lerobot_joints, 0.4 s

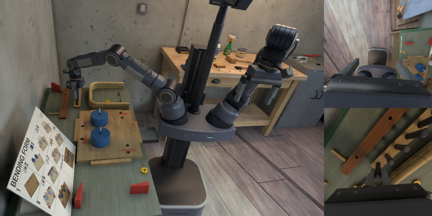R joints 111 47 -7 50 15 65 1, -167 -744 825, 1 1 -100, -86 51 0, 17. L joints -41 35 -3 42 -15 115 33, 445 20 1259, 0 0 -100, 0 -100 0, 110. Torso joints 497. Base. Camera 1076 -432 1601, -83 17 -54, 9 98 16
{"right_j1.pos": 111.1, "right_j2.pos": 47.4, "right_j3.pos": -7.1, "right_j4.pos": 50.4, "right_j5.pos": 15.2, "right_j6.pos": 65.1, "right_j7.pos": 0.8, "right_grip.pos": 15, "left_j1.pos": -40.8, "left_j2.pos": 35.2, "left_j3.pos": -3.0, "left_j4.pos": 41.7, "left_j5.pos": -15.3, "left_j6.pos": 115.0, "left_j7.pos": 33.1, "left_grip.pos": 100, "t1.pos": 496.6, "forward.pos": 0.0, "left.pos": 0.0, "turn_left.pos": 0.0}

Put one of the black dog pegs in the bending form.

{"right_j1.pos": 110.3, "right_j2.pos": 34.1, "right_j3.pos": -7.7, "right_j4.pos": 67.3, "right_j5.pos": 15.0, "right_j6.pos": 61.8, "right_j7.pos": -0.8, "right_grip.pos": 0, "left_j1.pos": -40.8, "left_j2.pos": 35.2, "left_j3.pos": -3.0, "left_j4.pos": 41.7, "left_j5.pos": -15.3, "left_j6.pos": 115.0, "left_j7.pos": 33.1, "left_grip.pos": 100, "t1.pos": 496.5, "forward.pos": 0.0, "left.pos": 0.0, "turn_left.pos": 0.0}
